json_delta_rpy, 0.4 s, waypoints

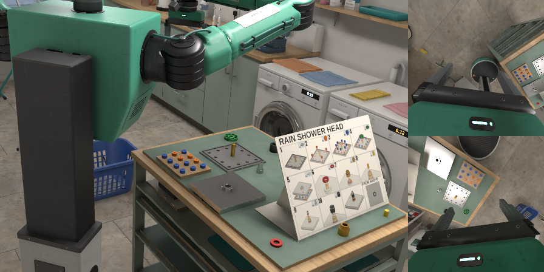R 484 -127 434, 0 0 -100, 0 100 0, 110. L 609 294 406, 0 0 -100, 0 -100 0, 110. Base. Camera -1070 -595 837, 89 22 -41, 27 -96 7

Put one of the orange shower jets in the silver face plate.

{"right": {"position": {"x": -5.1, "y": -19.0, "z": -89.0}, "rotation": {"roll": -0.2, "pitch": 0.2, "yaw": -0.7}, "grip": 0.41}, "left": {"position": {"x": 1.3, "y": 0.9, "z": -1.0}, "rotation": {"roll": -0.1, "pitch": 0.1, "yaw": 0.0}}}
